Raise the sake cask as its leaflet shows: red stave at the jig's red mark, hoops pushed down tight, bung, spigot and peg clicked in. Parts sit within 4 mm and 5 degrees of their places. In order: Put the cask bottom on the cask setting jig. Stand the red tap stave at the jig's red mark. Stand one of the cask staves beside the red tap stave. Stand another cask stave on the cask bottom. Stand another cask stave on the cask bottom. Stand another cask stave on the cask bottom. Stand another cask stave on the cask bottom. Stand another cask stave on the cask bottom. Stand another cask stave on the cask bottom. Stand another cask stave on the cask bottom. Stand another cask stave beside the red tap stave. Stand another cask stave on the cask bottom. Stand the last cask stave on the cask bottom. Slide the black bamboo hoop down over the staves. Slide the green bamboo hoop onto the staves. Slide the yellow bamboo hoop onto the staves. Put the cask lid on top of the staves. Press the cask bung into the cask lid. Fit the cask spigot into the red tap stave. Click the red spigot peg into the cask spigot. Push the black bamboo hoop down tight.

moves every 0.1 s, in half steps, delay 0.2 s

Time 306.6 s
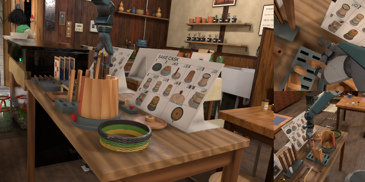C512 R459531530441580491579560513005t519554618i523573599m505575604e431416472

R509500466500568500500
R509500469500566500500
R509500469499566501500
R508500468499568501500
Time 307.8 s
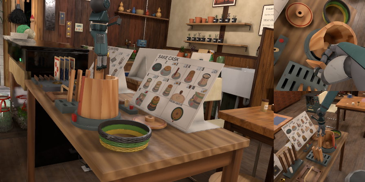C512 R467531511489580559516560422005t519554618i523573599m505575604e433400462

R515520469500512500500
R507512482
hold
hold
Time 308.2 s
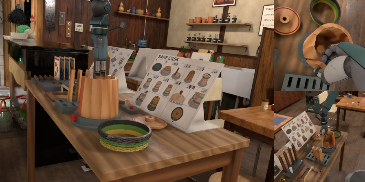C512 R471535503498580560502560420005t519554618i523573599m505575604e436401460

hold
R506502497500498500500
R511508495500494500500
R509514497
R503518500
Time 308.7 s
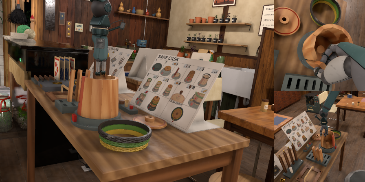C512 R471536503498580560503560420005t519554618i523573599m505575604e437401459

R499522501
R499526501
R500530500
R500530500
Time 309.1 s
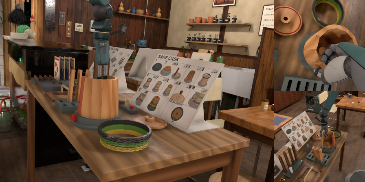C512 R472539503497580560504560420005t519554618i523573599m505575604e438405460

R500520500
hold
hold
Rt498493503i500499500m500499500
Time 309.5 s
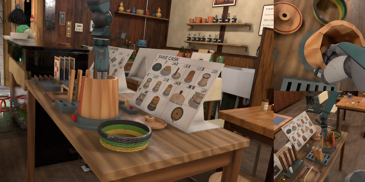C512 R472545503497580560504560420005t519554618i523573599m505575604e440409462

hold
Rt498493503i500501500
Rt498493503i500501500m500501500
Rt499496502
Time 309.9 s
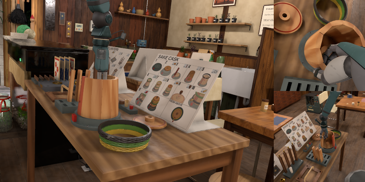C512 R472545503497580560504560420009t518549620i523572599m505574604e440409462

Rt499498501
hold
Rt500501500
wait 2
R499480499
R499458499500498500500
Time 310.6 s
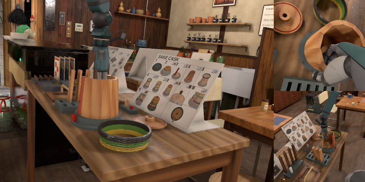C512 R472545503497580560504560420014t516545623i523573599m505575604e440409462

R497434503500490500500
R493424510500480500500
R481448524500458500500
R473484538500438500500
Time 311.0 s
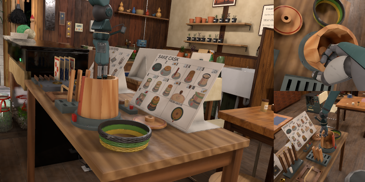C512 R472535503494580560509560421014t516545623i523573599m505576604e436399459

R471500545500430500500
R471502545500428500500
R471500542500428500500
R470500541500428500500
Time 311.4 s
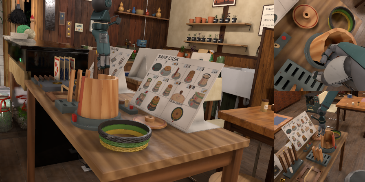C512 R465530511468580551543560432014t516545623i523573599m505576604e433400462

R472498541500428500500
R472500541500430500500
R472500541500430500500
R472500541500428500500
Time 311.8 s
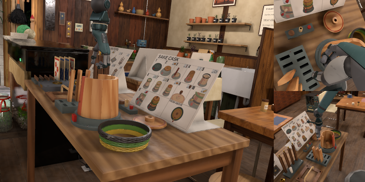C512 R459530518448580530569560460014t516545623i523573599m505576604e431403465

R475500538500428500500
R475500538501430499500
R475502538501430499500
R477506536500434500500
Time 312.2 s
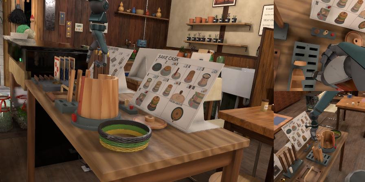C512 R453530526440580499580560501014t516545623i523573599m505576604e428408470

R484528527500452500500
R493550515500470500500
R497558506
R497554500
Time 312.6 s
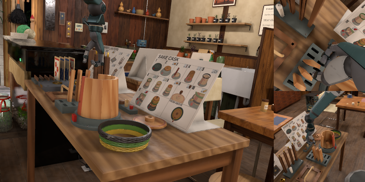C512 R448533532447580472571560537014t516545623i523573599m505576604e425416475

R492544494501500499500
R487532490501498499500
R490516493
hold
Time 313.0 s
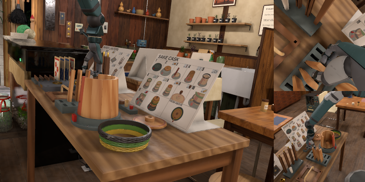C512 R447545533448580469568560541014t516545623i523573599m505576604e426425477

hold
hold
Rt501508497
hold
Rt501507497
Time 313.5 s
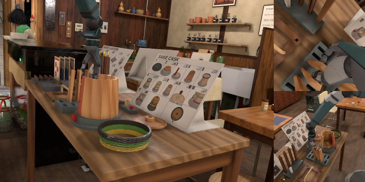C512 R446547532449580469568560542014t516545623i523573599m505576604e426425477

Rt502507496
Rt502507496
Rt502507496
Rt502507496
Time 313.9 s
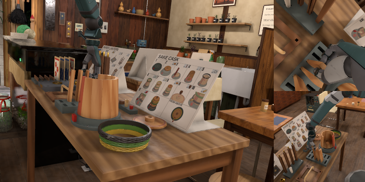C512 R446547532449580469568560542005t518555618i523573599m505576604e426425477

Rm500499500
Ri500499500
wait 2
R499482499
R500460497500502500500
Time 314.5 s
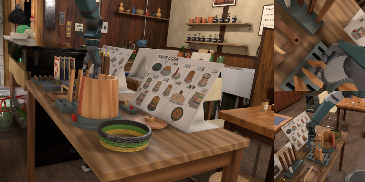C512 R446547532449580469568560542005t519555618i523574599m505576604e426425477

R510440487500514500500
R520432472500528500500
R526444444500540500500
R524464416499546501500
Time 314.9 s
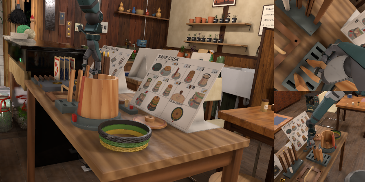C512 R447537530447580473571560537005t519555618i523574599m505576604e426414474

R505482393499536501500
R485494381500520500500
R476500375500514500500
R478502377500512500500
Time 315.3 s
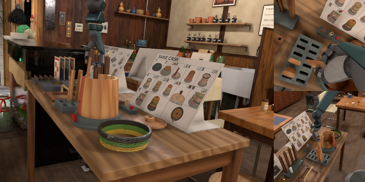C512 R450531515441580488578560517005t519555618i523574599m505576604e428402466

R493510395499514501500
R510518418499516501500
R522522451499512501500
R524520476500508500500
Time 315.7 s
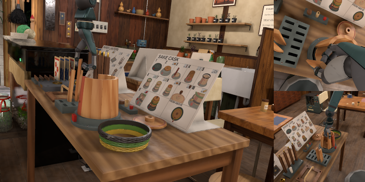C512 R446531489441580495580559508005t519555618i523574599m505576604e431392457

R517512492500504500500
hold
hold
hold
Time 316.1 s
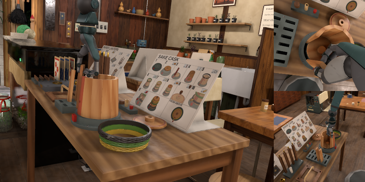C512 R451535483440580499580560502005t519555618i523574599m505576604e436394455

hold
R503502497500496500500
R506506494500494500500
R504512496500496500500
R501518499500498500500
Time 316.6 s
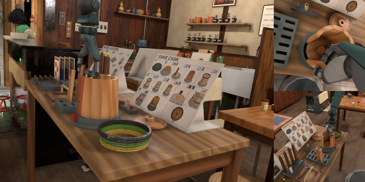C512 R451535482440580498580560503005t519555618i523574599m505576604e436394454

R499524499
R497526500
R500530500
R503532500
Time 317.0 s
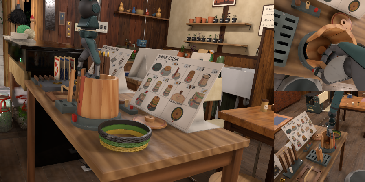C512 R451539482440580497580560505005t519555618i523574599m505576604e438398456

R503520500
R500506500
hold
hold
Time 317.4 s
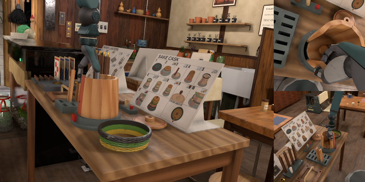C512 R452545482440580497580560505005t519555618i523574599m505576604e440402457

Rt498493503
Ri500499500
Rt498493503i500501500m500501500
Rt498494502i500501500m500501500
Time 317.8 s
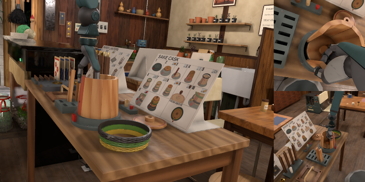C512 R451545482440580497580560505007t519553619i523573599m505575604e440402457

Rt499497501
Rt500499500
Rt500501500
hold
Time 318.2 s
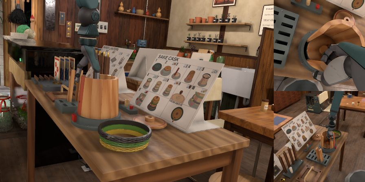C512 R451545482440580497580560505013t517547622i523574599m505576604e440402458

hold
R500480500
R501458501
R500434514500496500500
R494424534500488500500
R485448576500476500500
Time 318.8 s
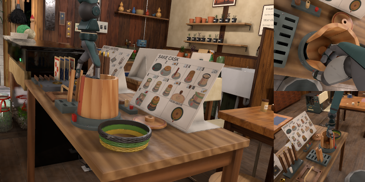C512 R451539482440580497580560505013t517547622i523574599m505576604e438399456

R473482613499464501500
R468500628499462501500
R470504630500464500500
R468504625500466500500
